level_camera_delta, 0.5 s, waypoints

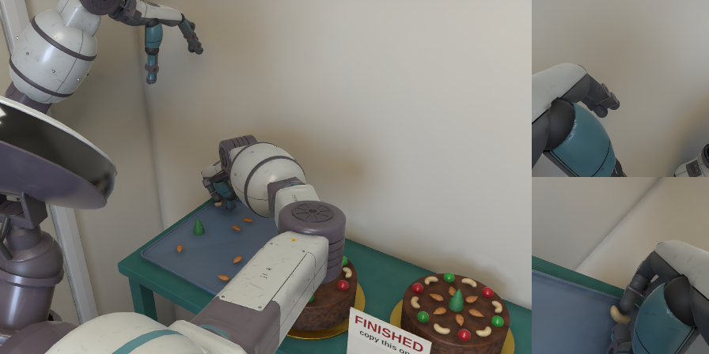R -134 866 1299, 10 99 12, -56 -5 83, 9, tips 24 38 133, 26 79 135, 8 54 93. L -218 437 1245, 13 98 18, -63 22 -74, 119, tips 22 14 152, 30 -130 154, 6 -130 154. Camera 1726, -1 52 86, 100 2 0

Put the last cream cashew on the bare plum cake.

R501503500500500500493t500505500i500495500m500500500 L500500500
